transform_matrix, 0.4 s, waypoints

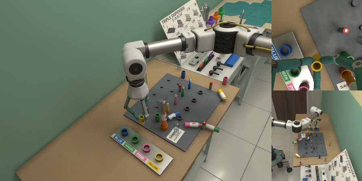R 640 -265 932, 1 1 -100, -98 -18 -1, 16, tips 0 -14 198, 12 7 199, -13 8 199. Base. Camera 452 269 1610, 25 -70 -67, -96 -24 -11
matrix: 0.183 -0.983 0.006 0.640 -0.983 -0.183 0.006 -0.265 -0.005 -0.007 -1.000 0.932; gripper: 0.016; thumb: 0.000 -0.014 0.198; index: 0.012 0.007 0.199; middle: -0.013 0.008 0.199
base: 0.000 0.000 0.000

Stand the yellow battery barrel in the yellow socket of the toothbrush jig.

matrix: 0.175 -0.985 -0.004 0.593 -0.985 -0.175 0.004 -0.154 -0.005 0.003 -1.000 0.937; gripper: 0.002; thumb: 0.000 -0.003 0.195; index: -0.005 -0.002 0.192; middle: 0.002 -0.002 0.193
